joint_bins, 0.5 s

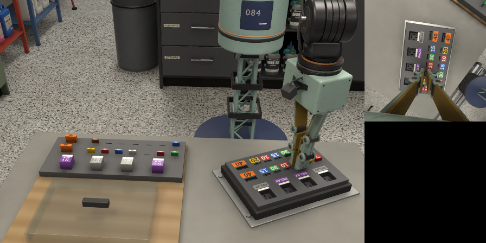R joints -2 63 78 0 39 -112, 962 34 62, 0 0 -100, -91 -42 0, 8. Torso joints 285. Base. Camera 1729 -198 659, -84 -5 -55, -6 100 0

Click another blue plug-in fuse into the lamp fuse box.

128 125 129 128 130 128 23 128 128 128 128
